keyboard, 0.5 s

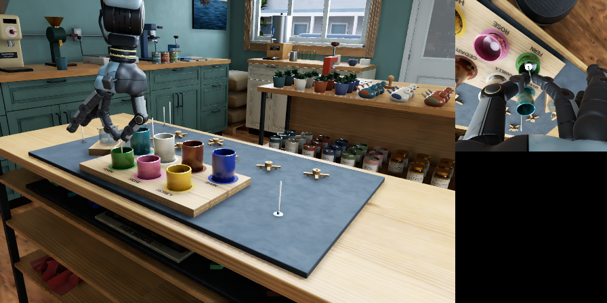R -263 244 843, -10 99 0, -99 -10 11, 0, tips 0 -13 176, 30 111 168, 0 10 178, -30 113 167. Camera 365, 1 32 95, 100 -3 0

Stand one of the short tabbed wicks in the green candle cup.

> f13
